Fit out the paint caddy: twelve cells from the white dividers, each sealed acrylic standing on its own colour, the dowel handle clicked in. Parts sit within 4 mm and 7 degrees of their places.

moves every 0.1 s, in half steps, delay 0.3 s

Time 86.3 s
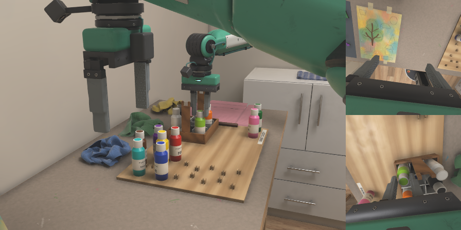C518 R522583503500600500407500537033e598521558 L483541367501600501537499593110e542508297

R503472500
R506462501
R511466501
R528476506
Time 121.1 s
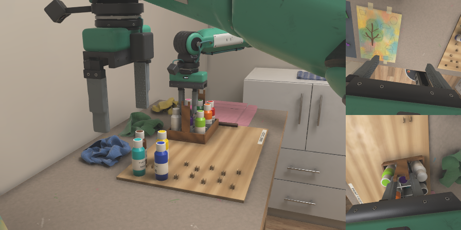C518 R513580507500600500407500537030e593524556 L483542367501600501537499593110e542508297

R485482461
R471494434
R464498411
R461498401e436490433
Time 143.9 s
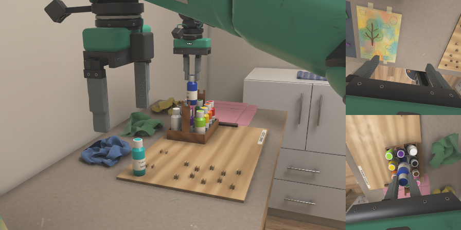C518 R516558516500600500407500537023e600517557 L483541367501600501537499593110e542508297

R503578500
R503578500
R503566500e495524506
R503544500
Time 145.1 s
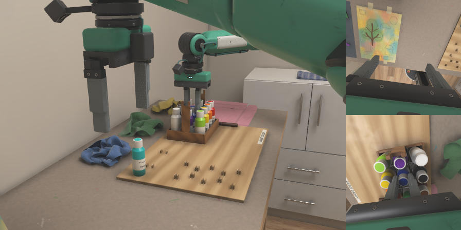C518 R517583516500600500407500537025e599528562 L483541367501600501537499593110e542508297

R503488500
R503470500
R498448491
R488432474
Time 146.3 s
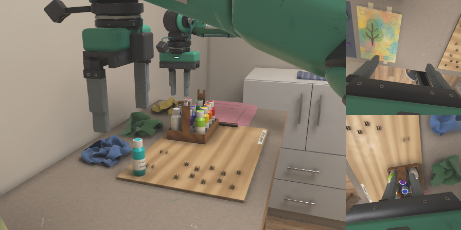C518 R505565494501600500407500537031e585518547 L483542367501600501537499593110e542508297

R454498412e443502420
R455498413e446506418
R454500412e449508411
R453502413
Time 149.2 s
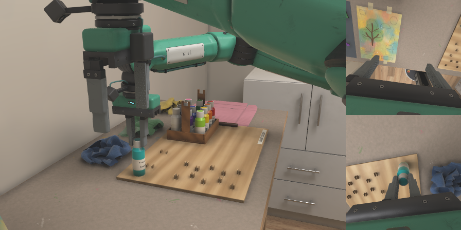C518 R479585446500600500407500536022e554529503 L483542367501600501537499593110e542508297

R521408534
R528414552e530456532
R537424567
R543436578
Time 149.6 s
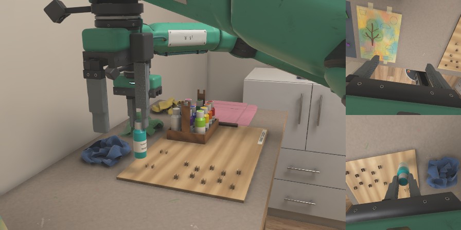C518 R480571449500600500407500536022e556523504 L483542367501600501537499593110e542508297

R547448583
R549460586
R551468589
R551474592
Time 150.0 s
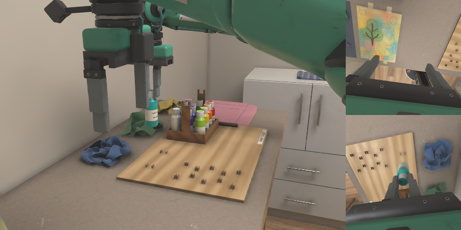C518 R488556464500600500407500536022e564514515 L483541367501600501537499593110e542508297

R552480594e556494568
R552484594
R552486594
R551492595
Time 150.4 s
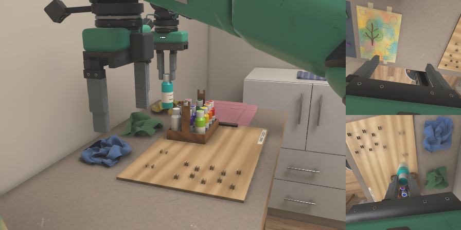C518 R498549484500600500407500536022e575512532 L483541367501600501537499593110e542508297

R551494595
R552496594e562512553
R551506589e561514549
R547522583
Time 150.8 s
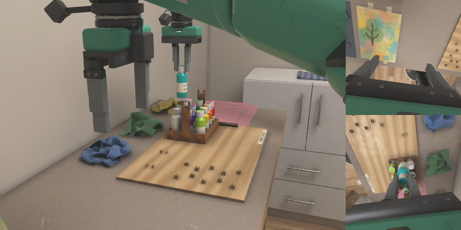C518 R509547504500600500407500536022e588512547 L483541367501600501537499593110e542508297

R533536563
R519544531
R507534509
R503516500
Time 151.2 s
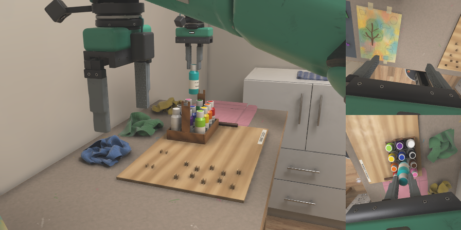C518 R519550523500600500407500536022e602516558 L484541367501600501537499593110e542508297

hold
hold
hold
R502502499500502500500
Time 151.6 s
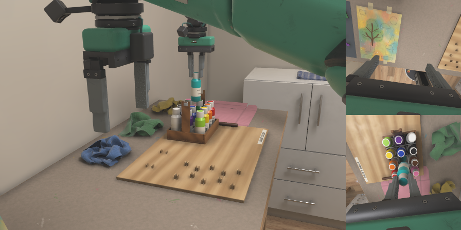C518 R520557526500600500407500536022e605520562 L483541367501600501537499593110e542508297

R502510499
R502526499
R503542500500500503500
R503564500
R503580500e500526510
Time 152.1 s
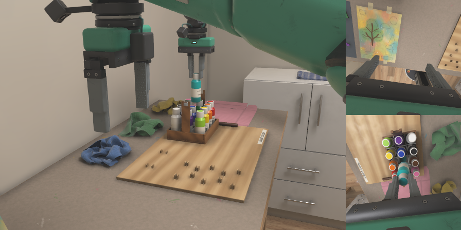C518 R520558525501600500407501537022e605520562 L483541367501600501537499593110e542508297

R503576500e496528508
R503562500e495526506
R503544500500500500500
R503528500
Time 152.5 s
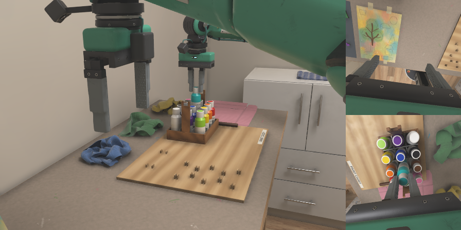C518 R520572525500600500407500537022e606526564 L483541367501600501537499593110e542508297

hold
R502502499
R502498499
hold
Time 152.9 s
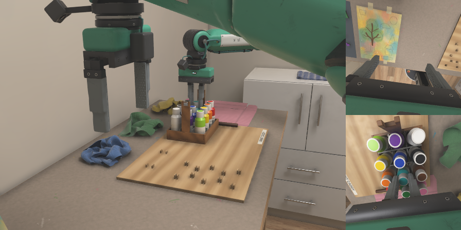C518 R520582526500600500407500537022e606530566 L483541367501600501537499593110e542508297

R503498500500500500510
R503498500500500500508
hold
hold
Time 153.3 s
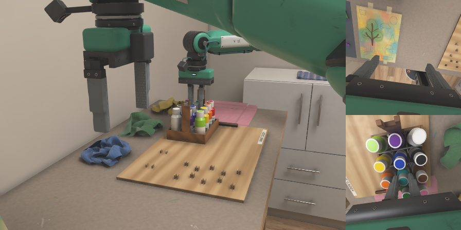C518 R520583525500600500407500537022e606530566 L483541367501600501537499593110e542508297

R501496502
R501480502
R503462500500498500500
R508462501500492500500
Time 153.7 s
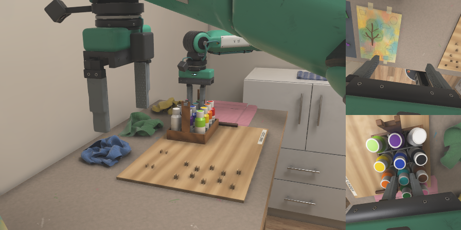C518 R520583525500600500407500537030e606530566 L483541367501600501537499593110e542508297

R512472503500484500500
R519486508500476500500
R523494510500468500500
R526498510500464500500
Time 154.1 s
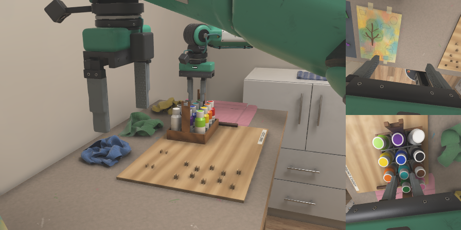C518 R521576526500600500406500533030e606528565 L483541367501600501537499593110e542508297

R526498510500464500500
R527500509500464500500
R529500511500464500500e519504508
R527498512500464500500e522502508
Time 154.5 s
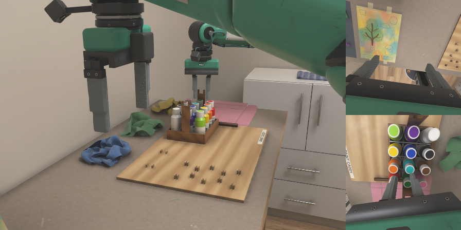C518 R526575528500600500400500509030e610529567 L483541367501600501537499593110e542508297

R526498510500464500500
R526498510499466498500
R526500510499466498500
R526498510500464500500
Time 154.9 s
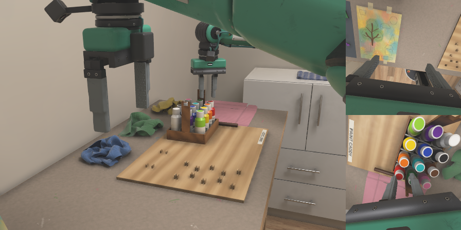C518 R531575530500600500402500481030e616530570 L483541367501600501537499593110e542508297

R526498510500464500500
R526498510500466500500
R526500510500466500500
R526500510500464500500
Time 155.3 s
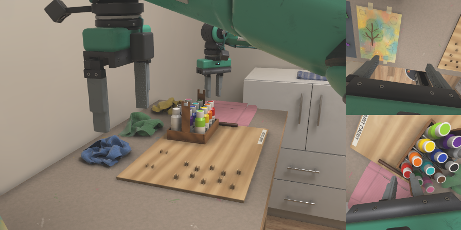C518 R536575533500600500410500456030e620533572 L483541367501600501537499593110e542508297

R525502509500464500500e519504505
R522510508500466500500e519504505
R521514507500464500500
R518518507500464500500
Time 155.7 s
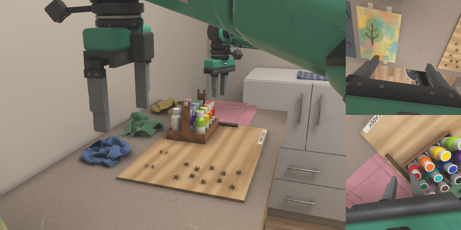C518 R542576535500600500426500433030e626535574 L483541367501600501537499593110e542508297

R514522505500464500500
R510524503500466500500
R510528503500470500500
R510544503500482500500
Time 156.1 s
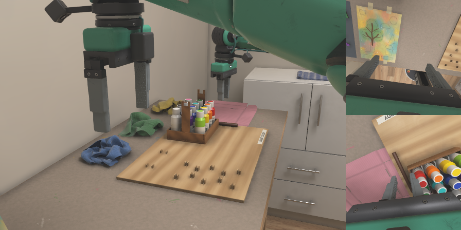C518 R545579537500600500446500416030e630537575 L483541367501600501537499593110e542508297

R510560503
R507560502
R503548500501500502500
R502526499e500500500
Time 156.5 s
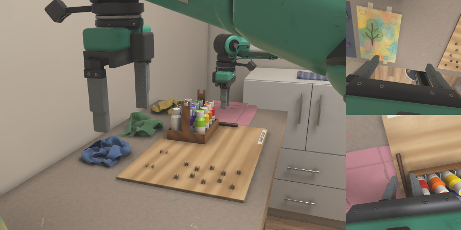C518 R547588537500600500463500407030e632541576 L483541367501600501537499593110e542508297

Re500498500
hold
hold
R502486503500500500496
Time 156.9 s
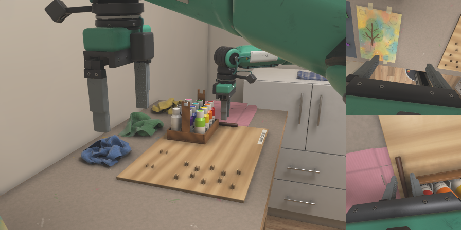C518 R547597538500600500463500407030e633544577 L483541367501600501537499593110e542508297

R502476503
R504490505500498500500
R505512506
R504514505500498500500
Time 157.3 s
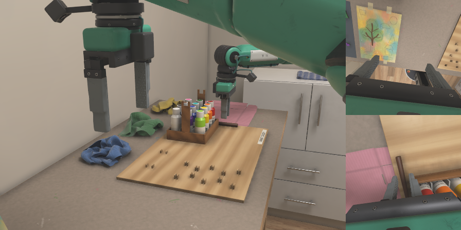C518 R547595538500600500463500407026e633544577 L483541367501600501537499593110e542508297

R503504500
hold
hold
R502514499
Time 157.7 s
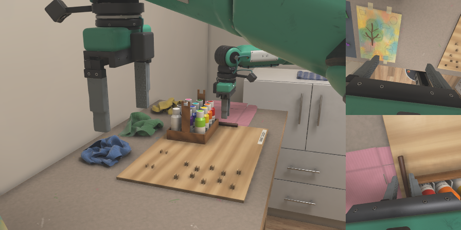C518 R548596539500600500464500407026e634545577 L483541367501600501537499593110e542508297

R502528499500498500500
R502530499
R502524499500500500500
R503518500
R503512500
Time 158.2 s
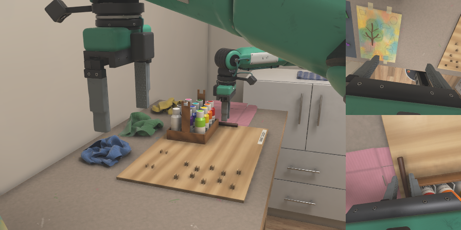C518 R548600539500600500465500406026e634546577 L483541367501600501537499593110e542508297

hold
R502500499
hold
hold
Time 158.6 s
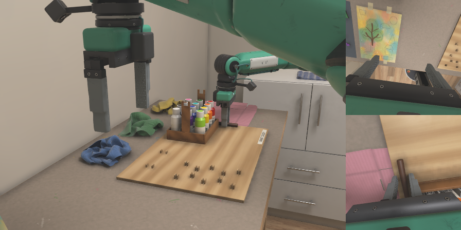C518 R548604539500600500465500406026e634547577 L483541367501600501537499593110e542508297

R500498500500500500474
hold
hold
hold
R502494499
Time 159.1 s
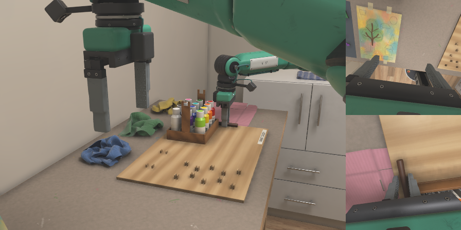C518 R548604539500600500465500406014e634548577 L483541367501600501537499593110e542508297

R502476499e499484498
R502456499500502500500
R502442499500508500500
R502440499500518500500
R499442498500528500500
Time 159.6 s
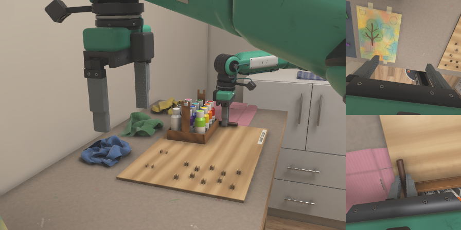C518 R548603539500600500465500406013e634546577 L483541367501600501537499593110e542508297

R496446495500534500500
R493446491500536500500
R490448490500536500500
R485452487500538500500
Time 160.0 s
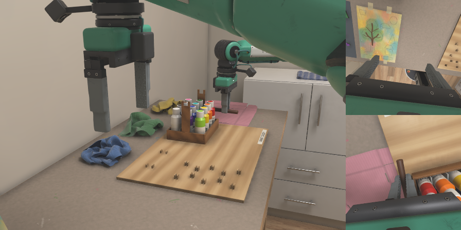C518 R548590539500600500453500412013e634542576 L483541367501600501537499593110e542508297

R482454483500538500500e471470489
R478456479500536500500
R476460476500536500500
R470466475500538500500
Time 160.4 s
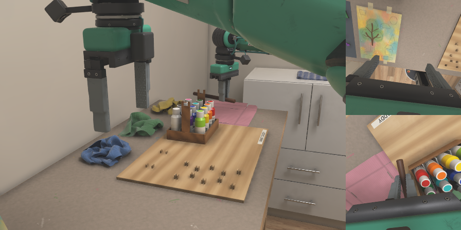C518 R545579536500600500430500429013e630538575 L483541367501600501537499593110e542508297

R469468473501538502500
R467472470501536502500
R465476469500536500500
R464482467498536501500e456474476
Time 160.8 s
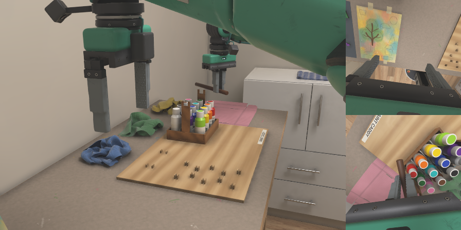C518 R539570531501600500413501451013e622532572 L483541367501600501537499593110e542508297

R463486468500536503500
R463488468501538502500
R464490467500538500500
R463492465500536500500
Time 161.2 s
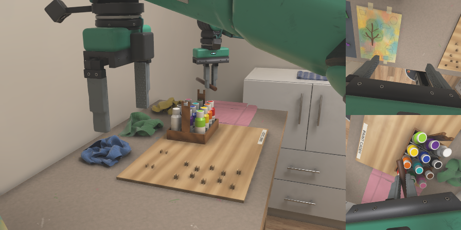C518 R531566525501600500403500477013e613526568 L483542367501600501537499593110e542508297

R461494467500536500500
R461498467500538500500
R465502469500536503500
R476516478500528503500
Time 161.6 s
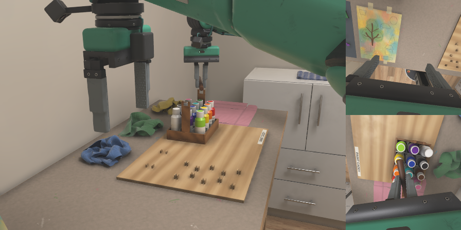C518 R523564517501600500400501506013e604522562 L483541367501600501537499593110e542508297

R489526489500522500500e483502491
R496520495500512500500e491500495
hold
hold
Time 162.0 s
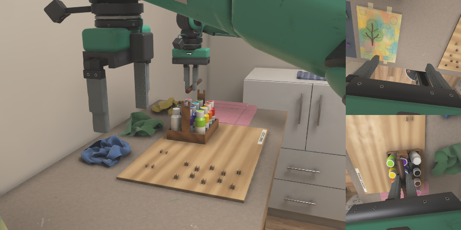C518 R515565511500600500405500532013e596521557 L483542367501600501537499593110e542508297

hold
R504508502
R505516504
R505518504
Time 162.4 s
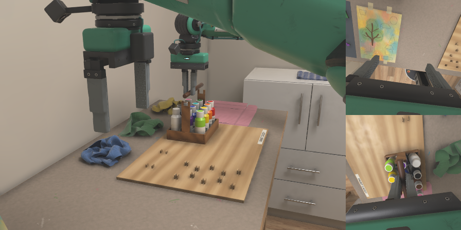C518 R514568510500600500407500537013e596521557 L483541367501600501537499593110e542508297

R504512502
R503508500
R503508500
R503508500
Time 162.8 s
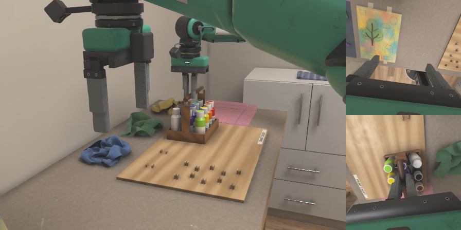C518 R514571510500600500407500536013e596522557 L483541367501600501537499593110e542508297

R503510500
R503506500
R503504500
hold
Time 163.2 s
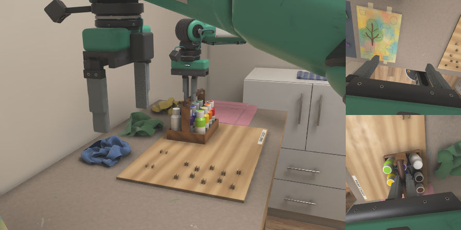C518 R514573510500600500407500537013e596523558 L483541367501600501537499593110e542508297

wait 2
R503504500
R503510500
R503514500
R503518500
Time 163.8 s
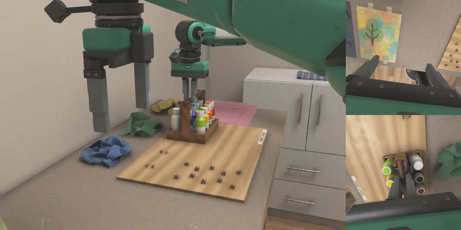C518 R514574510500600500407500537013e596524558 L483541367501600501537499593110e542508297

R503522500
R503526500
hold
hold
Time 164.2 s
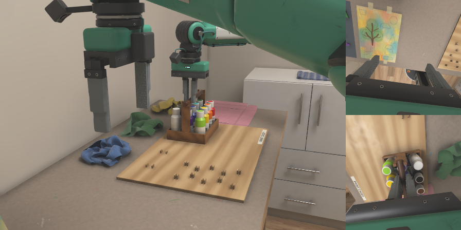C518 R514574510499600500407499537013e596524558 L484541367501600501537499593110e542508297

hold
R503516500
R503504500
R503498500
R503494500
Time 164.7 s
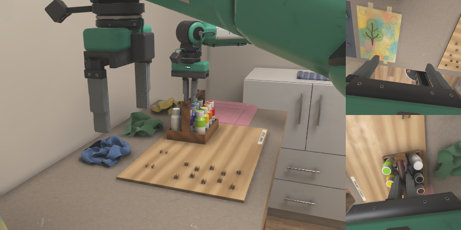C518 R514574510499600500407499537013e596524558 L484541367501600501537499593110e542508297

hold
hold
hold
hold
hold
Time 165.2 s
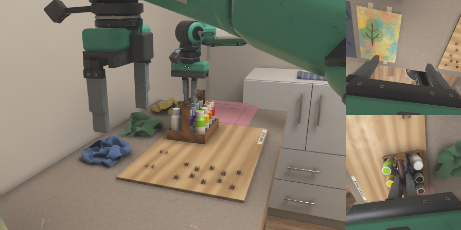C518 R514574510500600500407500537013e596524558 L483541367501600501537499593110e542508297

R503498500
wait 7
R503498500500500500538
hold
hold
hold
R503494500
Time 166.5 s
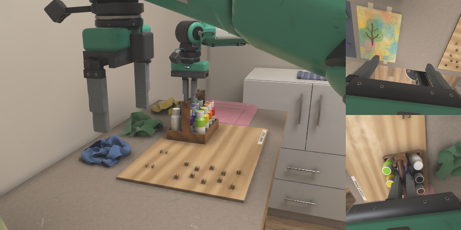C518 R514574510500600500407500537017e596524558 L483541367501600501537499593110e542508297

R503472500
R503444500
R504418499
R508400497
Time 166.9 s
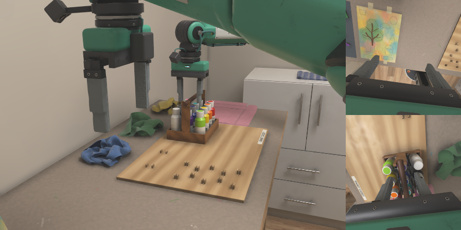C518 R514574510500600500407500537051e596524558 L483541367501600501537499593110e542508297

R512394496e504454479
R519402495
R527428492
R530458490
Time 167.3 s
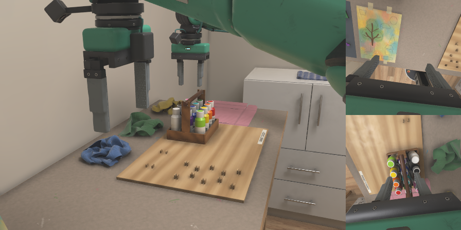C518 R515557510500600500407500536051e596518556 L483541367501600501537499593110e542508297

R519480495
hold
R503500500
hold
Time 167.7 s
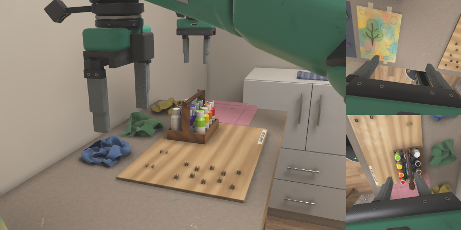C518 R520541508500600500407500537051e599511553 L483541367501600501537499593110e542508297

hold
hold
hold
hold
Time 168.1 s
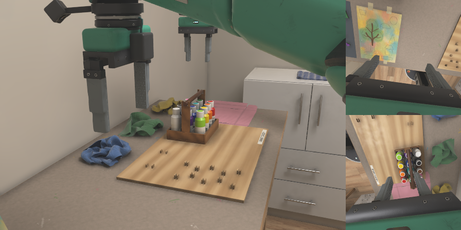C518 R520541508500600500407500537051e599510553 L483542367501600501537499593110e542508297

hold
hold
hold
hold
